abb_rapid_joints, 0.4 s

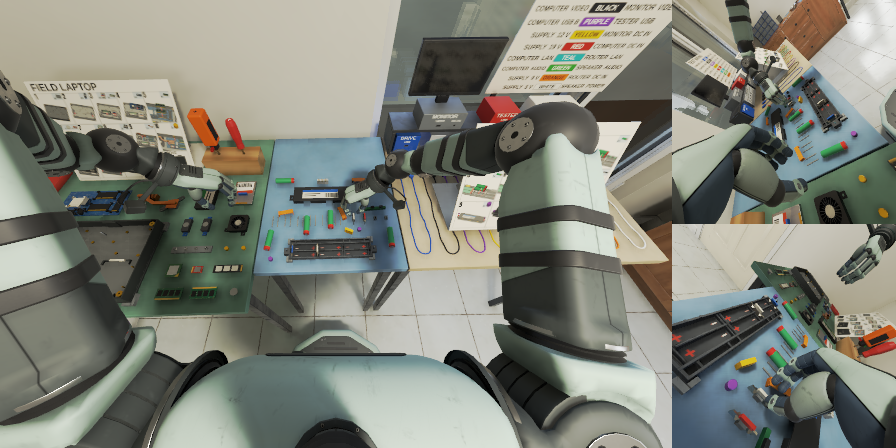R joints 117 9 16 85 -23 -32 -79, 516 -56 47, 0 0 -100, -3 100 0, 12, tips 13 27 105, 20 52 105, 6 52 105, -8 34 55. L joints 143 7 -39 105 -67 -30 -66, 445 274 179, 0 0 -100, -34 94 0, 30, tips 12 -18 104, 18 -61 105, 3 -61 105, -10 -61 102. Torso joints 689. Base. Head 0 58. Camera 124 1 607, 53 0 -85, 0 -100 0
T_ROB_R: MoveAbsJ [116.9,8.5,15.6,84.5,-23.3,-32.4,-79.2], vmax, fine, tool0;
T_ROB_R: g_MoveTo 11.9;
T_ROB_R: Set_thumb [12.5,27.1,104.8];
T_ROB_R: Set_index [19.7,51.6,105.3];
T_ROB_R: Set_middle [5.6,51.5,105.0];
T_ROB_R: Set_ring [-8.2,33.8,55.4];
T_ROB_L: MoveAbsJ [142.8,7.4,-39.4,105.3,-67.5,-30.3,-65.7], vmax, fine, tool0;
T_ROB_L: g_MoveTo 30.1;
T_ROB_L: Set_thumb [12.0,-18.0,104.3];
T_ROB_L: Set_index [18.1,-60.5,105.3];
T_ROB_L: Set_middle [3.5,-60.8,105.0];
T_ROB_L: Set_ring [-10.5,-61.3,102.2];
Set_torso [689.2];
Set_base [0.0,0.0,0.0];
Set_head [-0.1,58.1];

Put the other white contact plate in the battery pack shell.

T_ROB_R: MoveAbsJ [114.6,8.0,15.4,83.3,-23.5,-31.3,-79.9], vmax, fine, tool0;
T_ROB_R: g_MoveTo 15.6;
T_ROB_R: Set_thumb [12.5,25.1,104.8];
T_ROB_R: Set_index [19.7,53.6,105.3];
T_ROB_R: Set_middle [5.6,53.5,105.0];
T_ROB_R: Set_ring [-8.2,33.8,55.5];
T_ROB_L: MoveAbsJ [142.7,7.5,-39.4,105.2,-67.4,-30.3,-65.6], vmax, fine, tool0;
T_ROB_L: g_MoveTo 30.8;
T_ROB_L: Set_thumb [12.1,-17.8,104.3];
T_ROB_L: Set_ring [-10.5,-61.1,102.2];
